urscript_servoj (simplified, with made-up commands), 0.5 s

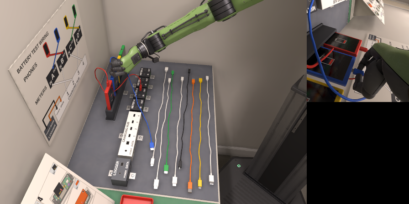R joints -4 48 38 34 -24, 418 -679 170, 57 -74 -36, 80 60 4, 0, tips 16 37 105, 19 57 107, 6 45 63, -10 43 56. Torso joints 924. Base. Camera 840 26 824, -47 -50 -73, -73 69 0
servoj([-0.0641, 0.8459, 0.6670, 0.5947, -0.4225])
rq_move(255)
set_thumb([0.016, 0.037, 0.105])
set_index([0.019, 0.057, 0.107])
set_middle([0.006, 0.045, 0.063])
set_ring([-0.010, 0.043, 0.056])
set_torso([0.924])
set_base([0.000, 0.000, 0.0000])

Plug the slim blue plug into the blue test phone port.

servoj([-0.0703, 0.8433, 0.6665, 0.5903, -0.4200])
set_thumb([0.022, 0.055, 0.095])
set_index([0.022, 0.039, 0.096])
set_middle([0.006, 0.044, 0.063])
set_base([0.000, 0.000, -0.0003])
